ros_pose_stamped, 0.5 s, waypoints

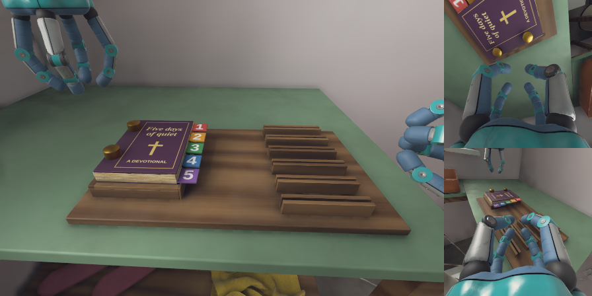R 364 -125 129, 43 89 -14, 68 -42 -59, 20, tips 0 -17 123, 17 0 123, 0 16 123, -17 0 123. L 413 264 149, 0 0 -100, -87 -49 0, 36, tips 0 25 123, 25 0 123, 0 -25 123, -25 0 123. Base. Head 12 34. Camera 164 18 232, 82 17 -55, 20 -98 0
right_pose: {position: {x: 0.3636, y: -0.1252, z: 0.1291}, orientation: {x: -0.733, y: -0.179, z: -0.417, w: 0.507}}
right_gripper: {position: 0.0198}
right_thumb: {thumb_x: 0.0000, thumb_y: -0.0168, thumb_z: 0.1230}
right_index: {index_x: 0.0166, index_y: 0.0000, index_z: 0.1231}
right_middle: {middle_x: 0.0000, middle_y: 0.0164, middle_z: 0.1229}
right_ring: {ring_x: -0.0168, ring_y: 0.0000, ring_z: 0.1228}
left_pose: {position: {x: 0.4133, y: 0.2643, z: 0.1486}, orientation: {x: -0.862, y: 0.507, z: -0.001, w: 0.002}}
left_gripper: {position: 0.0363}
left_thumb: {thumb_x: 0.0000, thumb_y: 0.0246, thumb_z: 0.1228}
left_index: {index_x: 0.0247, index_y: 0.0000, index_z: 0.1230}
left_middle: {middle_x: 0.0000, middle_y: -0.0251, middle_z: 0.1231}
left_ring: {ring_x: -0.0250, ring_y: 0.0000, ring_z: 0.1230}
base: {forward: 0.0000, left: 0.0000, turn_left: 0.000}
head: {pan: 0.201, tilt: 0.586}

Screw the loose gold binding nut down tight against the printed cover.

right_pose: {position: {x: 0.3637, y: -0.1253, z: 0.1291}, orientation: {x: -0.733, y: -0.179, z: -0.417, w: 0.506}}
right_gripper: {position: 0.0200}
right_thumb: {thumb_x: 0.0000, thumb_y: -0.0176, thumb_z: 0.1226}
right_index: {index_x: 0.0163, index_y: 0.0000, index_z: 0.1230}
right_middle: {middle_x: 0.0000, middle_y: 0.0165, middle_z: 0.1229}
right_ring: {ring_x: -0.0172, ring_y: 0.0000, ring_z: 0.1231}
left_pose: {position: {x: 0.3797, y: 0.2878, z: 0.1838}, orientation: {x: -0.862, y: 0.507, z: 0.001, w: 0.001}}
left_gripper: {position: 0.0364}
left_thumb: {thumb_x: 0.0000, thumb_y: 0.0242, thumb_z: 0.1228}
left_index: {index_x: 0.0256, index_y: 0.0000, index_z: 0.1230}
left_middle: {middle_x: 0.0000, middle_y: -0.0255, middle_z: 0.1231}
left_ring: {ring_x: -0.0247, ring_y: 0.0000, ring_z: 0.1230}
